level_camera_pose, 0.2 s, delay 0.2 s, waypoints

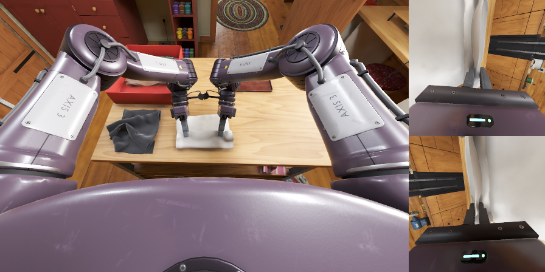R 70 555 304, -15 67 -73, 0 73 68, 9. L -78 554 300, 14 67 -73, 0 -74 -68, 13. Base. Head 0 63. Camera 603, 0 89 46, 100 0 0
R517639326485567427500573568009 L481639325514567427500426432013 B500500500 E500500

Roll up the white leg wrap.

R517642323486564425500576565007 L481642322514564424500424435010
